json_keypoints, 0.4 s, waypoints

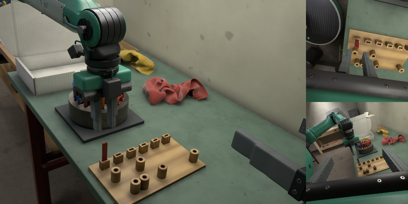R 467 -247 316, 16 99 -7, 98 -16 -12, 110. L 464 114 131, -1 -9 -100, 100 -3 -1, 24. Camera 170 -353 496, 59 64 -48, 76 -64 9
{"right": {"points": [448.1, -364.7, 324.6, 403.3, -235.8, 323.8, 530.7, -257.2, 308.7]}, "left": {"points": [465.3, 124.4, 250.1, 485.8, 112.8, 130.4, 441.8, 114.2, 130.8]}}

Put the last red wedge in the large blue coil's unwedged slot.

{"right": {"points": [448.0, -364.8, 324.7, 403.2, -235.9, 323.8, 530.5, -257.3, 308.8]}, "left": {"points": [464.4, 120.9, 238.9, 485.0, 109.6, 119.1, 441.0, 110.8, 119.6]}}
